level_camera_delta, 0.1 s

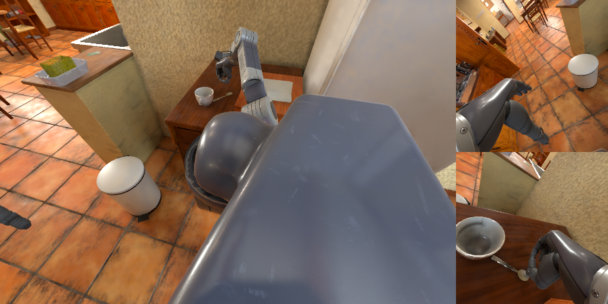R -22 407 775, -2 100 3, -61 -3 79, 0, tips 17 40 106, 19 51 107, 6 44 68, -10 41 61, -21 40 55. L -390 284 104, 0 100 0, 96 0 -27, 96, tips 15 12 123, 21 -106 124, 4 -106 125, -13 -107 122, -28 -104 102. Camera 470, 0 76 64, 100 0 0

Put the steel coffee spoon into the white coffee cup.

R498503500500500500501t500502499i500498499m500500500r500500500l500500501 L500500500500500500500
